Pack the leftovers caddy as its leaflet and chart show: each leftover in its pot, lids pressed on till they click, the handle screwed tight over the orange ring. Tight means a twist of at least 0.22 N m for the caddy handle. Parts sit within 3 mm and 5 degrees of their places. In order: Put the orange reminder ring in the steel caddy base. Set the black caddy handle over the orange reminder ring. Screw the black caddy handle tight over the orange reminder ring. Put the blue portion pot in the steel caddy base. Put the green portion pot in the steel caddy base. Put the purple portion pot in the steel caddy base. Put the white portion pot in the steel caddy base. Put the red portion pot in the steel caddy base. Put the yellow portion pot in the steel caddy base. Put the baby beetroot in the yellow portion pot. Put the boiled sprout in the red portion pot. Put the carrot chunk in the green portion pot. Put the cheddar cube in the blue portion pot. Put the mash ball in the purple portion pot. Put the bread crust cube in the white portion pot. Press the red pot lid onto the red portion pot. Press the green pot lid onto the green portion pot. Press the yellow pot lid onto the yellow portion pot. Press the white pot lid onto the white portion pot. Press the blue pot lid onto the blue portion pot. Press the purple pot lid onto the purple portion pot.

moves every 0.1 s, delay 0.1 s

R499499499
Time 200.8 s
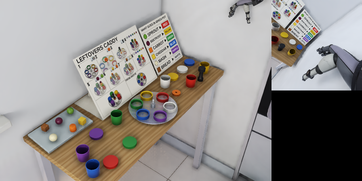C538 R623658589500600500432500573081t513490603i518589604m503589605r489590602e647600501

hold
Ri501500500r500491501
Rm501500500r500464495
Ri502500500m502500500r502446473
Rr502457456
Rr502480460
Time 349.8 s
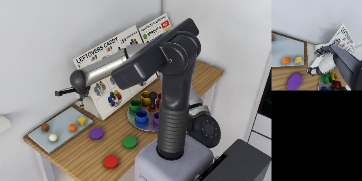C538 R440703486501600500481500598051t513508604i520571605m505571605r492534555e515630459

R469546485500490501500
R484550492500493500500
R493545497e486525502
R499531499
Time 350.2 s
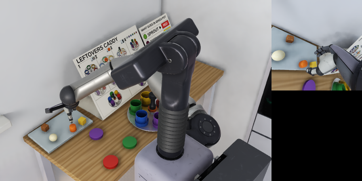C538 R432717482501600500472501596051t513508604i520571605m505571605r492534555e507637458

R501518499
R501507499
hold
hold
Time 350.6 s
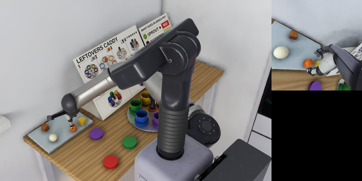C538 R432724482501600500471500596051t513508604i520571605m505571605r492534555e505642458

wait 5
R501499499
hold
hold
hold
R502502500t500506500i500495500m500495500
R504505501
R504510501i500495500m500495500
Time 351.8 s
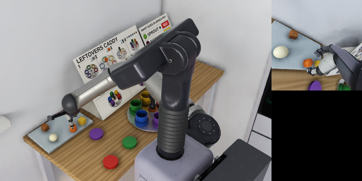C538 R432724483500600500471500596049t513509604i520570606m505570605r492534555e505642458

R502513500t500501500i500499500m501500500
R500514499t501509499i499495499m500496499r500500499
R500512499t500502500i500498500m500498500r500500501
R500507499t500510498i500494499m500494499r500500499
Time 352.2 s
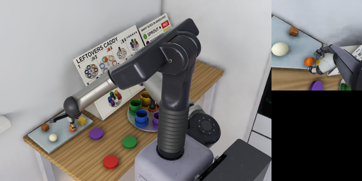C538 R433729483501600500471501596036t513516604i520564605m505565605r492534555e504644459

Rt499497501i500500501m500500501r500500501
Ri500501500
Rt500495501
hold
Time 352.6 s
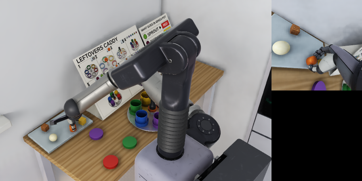C538 R433730483500600500471500596034t512517604i520563606m505563605r492534555e504645459

Rt500505500i500495500m500496500
R500500499t500506500i500495500m500495500
R500501499m500495500
Rt500505500i500495500m500495500
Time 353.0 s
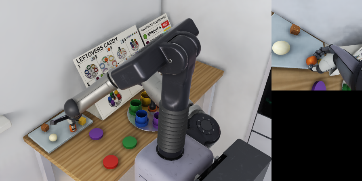C538 R433731483500600500471500596027t513520605i520559605m505559605r492534556e504645459

Rt500504500m500495500
Rt500501500i499500500m500499500
R501498499t501513496i499495498m500495497r500500499
R501491499t503525490i499489496m500490495r500500497
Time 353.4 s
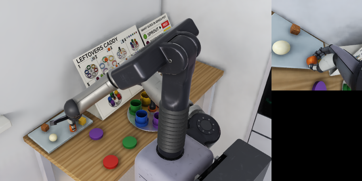C538 R433731483501600500471500596023t513522605i519558605m505556605r492534556e503645459

R503482501500501500500t503527489i499486496m500488495
R510468504500505500500t502520493i499489497m500491497e514482503
R519458508500509500500i498488497r500500498e522475505
R532457514500513501500m499490496r500500498e530472507
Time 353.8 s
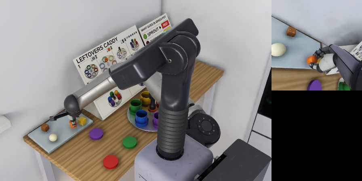C538 R436722485500600500476500597020t513525604i520558605m506556605r492534553e508639460

R543464518500516500500t502521492r500500498e534473508
R552476523500518500500t502524490i498486495m499488495r500500498e537478509
R556485524500519500500t503527488i498484494m499487494r500500498e537484510
R558493526500519499500t503528487i498483494m500486494r500500498e537489510
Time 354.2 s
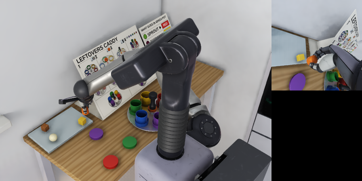C538 R453712492499600500496500600019t513525604i520557605m505556604r492534550e520631463

R559497526500520499500r500501498e536492509
R559499526500520499500e535495508
R558500525500520500500t503525490i498485496m499488495r500501499e535497508
R558500526500519500500t503526489i498485495m499487495r500501499e536499507
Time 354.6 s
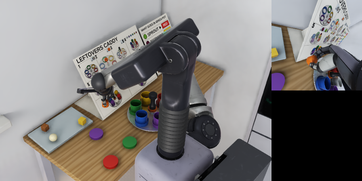C538 R471711501500600500517500599019t513525604i520557605m506556605r492535548e530629465

R558502526500518499500t502524490i498486495m499488495e535501506
R558506525500517499500t501516494i498490497m500492497e535504506
R554510524500514499500t501515495m500493497r500501499
R541518518501510500500
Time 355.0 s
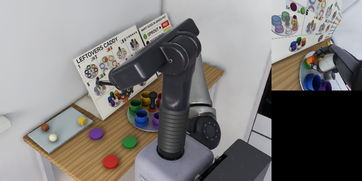C538 R493713511500600499539501592020t513524604i520557605m505555605r492536547e546630468

R525524511t502518494i499489497m500492497
R511522504t502519493
R503515500500501499500t502520493
R501507499i498489497
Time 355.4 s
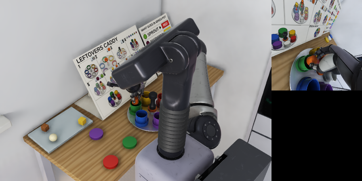C538 R500720514500600500543500590020t513524604i520557605m505555604r492536546e548632469

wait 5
R499499499
hold
R498499499
hold
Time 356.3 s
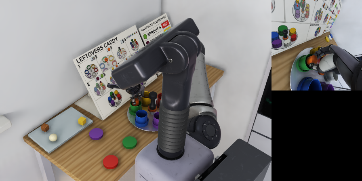C538 R500722514500600500544500590020t513524604i520557605m505555605r492536546e546633470

hold
hold
R501499498t501515496i499491498m500494498
R501500497t500505499i500497499m500498499
R501500497t500499500i500501500m500501500
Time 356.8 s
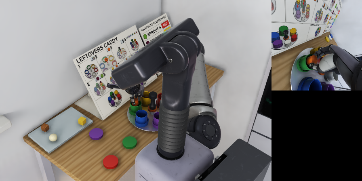C538 R500722514500600500544500590020t513524604i520557605m505555605r492536546e546633470

R500499497t500498500i500502500m500502500
R498493496t500497500i500503500m500503500
R494487493t500496500i500504500m500504500
R482483484t500487500i500512500m500512500r500499504e493493496
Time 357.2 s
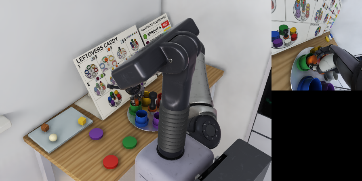C538 R500722513500600500544500590025t512522604i520560605m505558605r492536546e547633470

R470483474500501500500i500510500m500512500r500497505e483492495
R460488466t500490500r500498506e471493494
R454493462r500499505e462496493
R451497464500501500500r500500504e457500492
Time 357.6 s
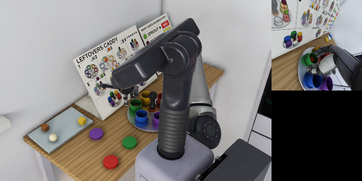C538 R490716504500600500545500589049t512509604i520570605m505570605r492534552e538629467

R448499468500502500500e454504490
R445499475e451508489
R442500481500502500500e451513488
R439499489e451519487
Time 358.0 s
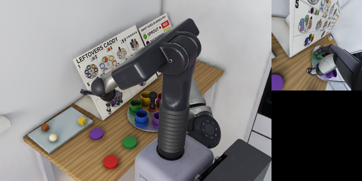C538 R471716494500600500547500589051t512508604i520571605m505571605r492534555e521632464

R439501495500501501500
R440505499500501501500
R445511500
R458517500
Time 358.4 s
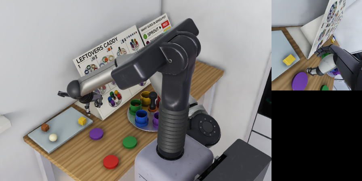C538 R453716493500600500548500588051t512508604i520571605m505571605r492534555e508638460

R473520500
R488517500
R496511501
hold
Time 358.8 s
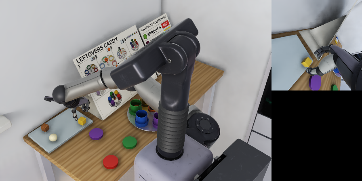C538 R441723493500600500548500588051t512508604i520571605m505571605r492534555e497650455

hold
hold
R501499499
hold
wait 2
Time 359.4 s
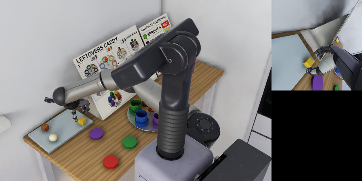C538 R441724493500600500548500588051t512508604i520571605m505571605r492534555e497650455

hold
R501499499
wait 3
R503502499t500505500i500495500m500496500
R504505499t500506500i500494500
R504510499m500495500
R502513499t500504500i500497500m500496500
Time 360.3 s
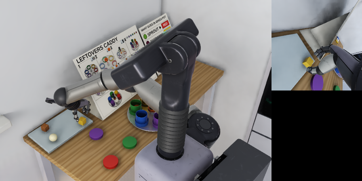C538 R442725493500600500548500588043t512512604i520566605m505568605r492534555e498650455

R501514499t501507500i499497500
R500512499t500502500i500499500m500498500
R500507499t501510498i499495499m500495499r500500499
Rt500498500i500500501m500499500r500500501e500505502
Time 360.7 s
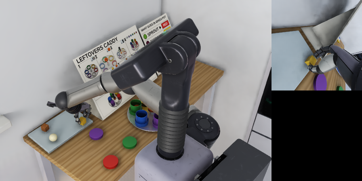C538 R442730493500600500548500588035t513517604i520563605m505564605r492534555e497652455

Ri500501501
Rr500500501
Ri500501500
Rt500504500i500494499m500497500
R501500499m500496500
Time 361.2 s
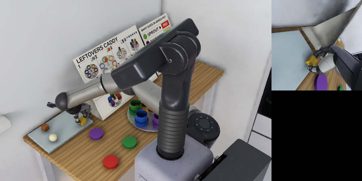C538 R442731493500600500548500588036t513515604i520563606m505563605r492534556e497654456

Ri500494500
Rt500504500i500496500m500496500
R500500499i500496500m500496500
Rt500503500m500496500
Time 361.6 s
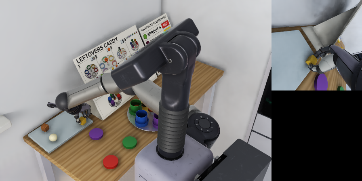C538 R442731493500600500548500588026t513520604i520557605m505559605r492534556e497654456

R500498499t500504500m500499500
R501491499t501517496i499492498m500494498r500500498
R503482499t503528489i498486495m500489495
R511467499500497500500t504531487i498484494m500486494r500500497
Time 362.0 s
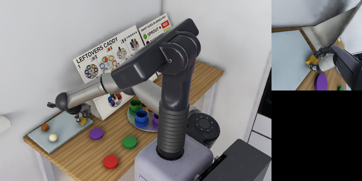C538 R442730493500600500548500588022t513522604i520555605m505556605r492534555e497653456

R522457500500494500500t504531486i497481493m499484493
R538457501500491500500r500500498e543452516
R551464501500490500500t504529488i498482494m499485494r500500498e554454517
R559476501500489500500t503526489i499484494m500487495r500500498e560462517
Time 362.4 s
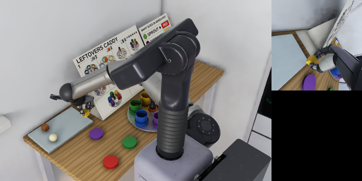C538 R451716494500600500541500591019t513524604i519555605m504555604r492534552e511636460

R563486501500488499500t503523491i499486495m500490496r500500498e563469514
R565493501500488499500t502518494i498489497m500492497r500500498e564477511
R566497501500488499500t502515496i498491498m500494498r500500498e566483508
R566500501500488500500t502512496i499492498m500495498r500501498e568490506
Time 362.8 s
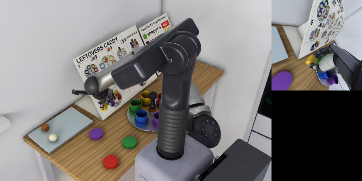C538 R473711495500600501528499596020t513523604i520555605m505555605r492534550e533627465

R565502500499488500500t501511497i499493498m499496499
R565505500499489499500t501509498i499494498r500501499
R561510500500491499500t501514496i499492497m500494498r500501499
R547519499500494499500t502520494i498489497m500492497
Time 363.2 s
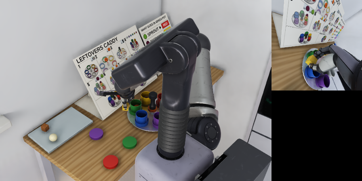C538 R493712496499600500515500599021t513522604i520555606m505556605r492535548e552626465

R530525499t503523492i498488496m500491496e526516504
R514523499t503525491i498487496m499489496
R505516500m499490496
R500507499t503523492
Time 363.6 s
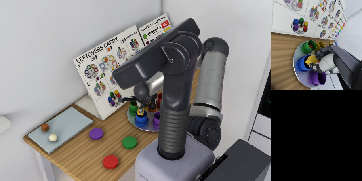C538 R507720496500600500510500600020t513523604i520554605m505555605r492536547e564631466

R500502499500500500500t503522492i498488496m500491496
Rt503521493
Rt502519494i499489497m500492497
hold
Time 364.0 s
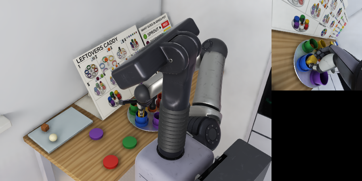C538 R507722496500600500510500600020t513523604i519555605m505555605r492536547e564631467

Rt502518495
Rt502517495i498490497m500493498
Rt501516495i498491497m500494498
Rt501514496i499492497m500495498
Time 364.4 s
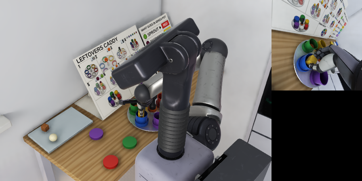C538 R507722496500600500510500600020t513522604i520554606m505555605r492536547e564631467

hold
Rt502516495i499491497m500494497
R499500499t502519494i498490497m499492497
R498500499t502521493i498488496m499491496
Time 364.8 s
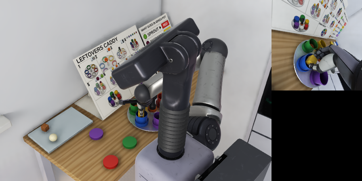C538 R507721496500600500510500600020t513522604i520555605m506555605r492536547e564631467

Rt503523492i498487496m499490496
Rt503524491
Ri498486496m500490496
hold
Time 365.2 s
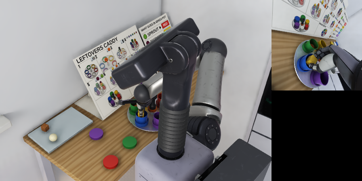C538 R506722496500600500510500600020t513523604i520555605m505555605r492536547e564631467

hold
R501500500t501512497i499493498m500495498
R502501501t500500499i500500499m499500500
Rt500499500i500502500m500501500
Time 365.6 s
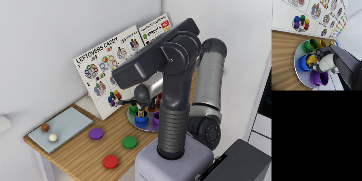C538 R506722496500600500510500600020t513523604i520555606m505555605r492536547e564631467

R500499500t500498500i500503500m500503500
R494496498500499500500t500497500i500504500m500504500
R486493495500498500500t500493500i500508500m500508500r500499502
R471492490500496500500t500485500i500516500m500515500r500499504
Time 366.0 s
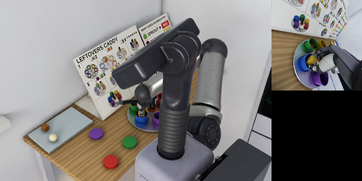C538 R507722496500600500510500600026t513520604i520558606m505558605r492536547e564631467

R457492486500493500500r500499505
R445494483500490500500m500508500r500499505
R440497481500488500500t500497500r500499504
R439498480500486500500e451500499
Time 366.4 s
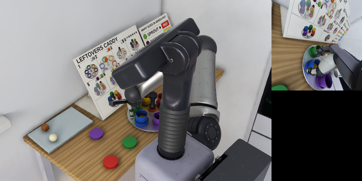C538 R491719491500600500501500600055t513506604i520573606m505573605r492534553e548628467

R439499480500485500500e454503498
R439499480500484501500r500500501e456505496
R439499480500484501500e457506494
R438499480500483501500e458507492
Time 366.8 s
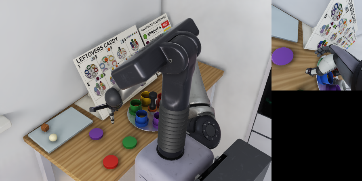C538 R470719485500600500483500599056t513505604i520574606m505573605r492534555e532629466

R439499480500483500500e459509491
R439499480500483500500e461511490
R439499480500484501500e462513489
R439500481500485501500e462516488
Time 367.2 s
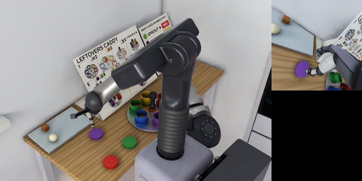C538 R448719478501600500463500593056t513505604i520574606m505573605r492534555e517633462

R439500481500485501500e462518486
R440502481501486501500e462521484
R443503481501488501500e463524483
R453506484500492501500
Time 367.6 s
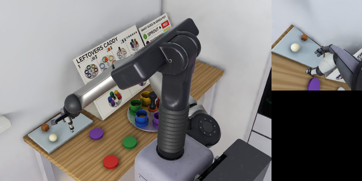C538 R427720472500600500447500585056t513505604i520574606m505573605r492534555e504640457

R466507489500495501500
R481508494
R492506497
hold
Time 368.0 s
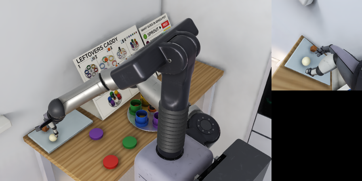C538 R415722468500600500442500582056t513505604i520574606m505573605r492534555e497645453

hold
hold
hold
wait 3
R501499500
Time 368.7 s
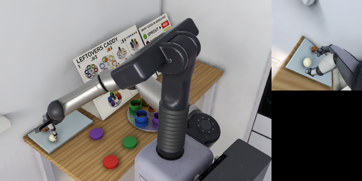C538 R415723468500600500442500582056t513505604i520574606m505573605r492534555e497646453

hold
hold
hold
R500511499t500505500i500497500m500496500
R500521499i500496500m500495500
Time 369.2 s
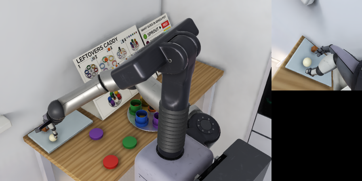C538 R415723468500600500442500582056t513505604i520574606m505573605r492534555e497646453

R500525499t500505500
R500519499t500504500i500496500m500496500
Rt500501500i500500499m501500500
R501504499t500509499i500496499m500496499r500500499
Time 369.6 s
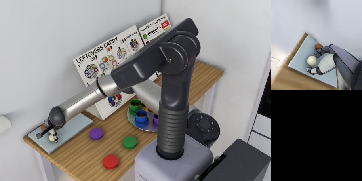C538 R415731468500600500442500582045t513511604i520569606m505567605r492534555e496649453

Rt500501500i500497500m500499500r499500500
Rt501510499i500494500m500494499r500500499
R500499499t500497501i500499501m500501501r500500501
R500499499t500502500i500497500m500497500
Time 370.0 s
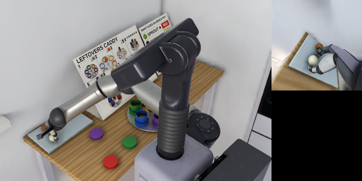C538 R415732468500600500442500582034t513518604i520564605m505564604r492534555e495650453

Rt499503500i500495500m500496501
R500500499
Rt500504500i500495500m500496500
Rt500501500i500498500m500495500
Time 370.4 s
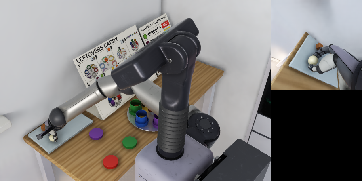C538 R415732468500600500442500582028t512519604i520560605m505560605r492534556e495650453

Rt501505499i500497499m500497499r500500499
R501499499t502519495i499491498m500492497r500500498
R501492499t503530489i498486496m500487495r500500497
R503481500500502500500t504531487i498485495m499486494
R511466502500505500500t504531487i498483495m499484494r500500498e513478505
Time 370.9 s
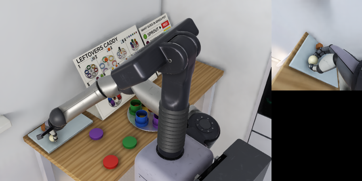C538 R416731468500600500442500582025t513521604i520559605m505558605r492534554e495650453

R523456504500510500500i498482495r500500498e521469508
R538457507500514500500t503530487r500500498
R550465510500517499500r500500498
R559477512500518499500
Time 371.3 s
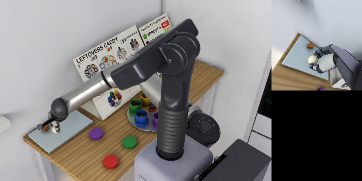C538 R422719470499600500451500587024t513522604i520559605m505557605r492534551e502640455

R564486513500520499500t503529488i498483495m500486494r500500498e539473512
R566493513500521500500e539479512
R566497514500522499500t503528489i498484495m500487495r500501498e538484512
R566499514500523499500t503527490
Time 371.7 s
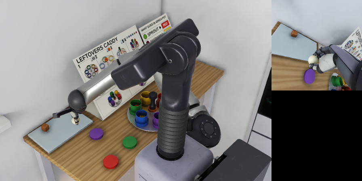C538 R446712475499600500475500597024t512522604i520559605m505557605r492534549e518628460

R565500514500524499500t503526490i498485496
R565500513500524499500m500488495r500501499
R565500513500524499500e539493507
R565500513500523499500t503525491i498486496r500501499e542496507
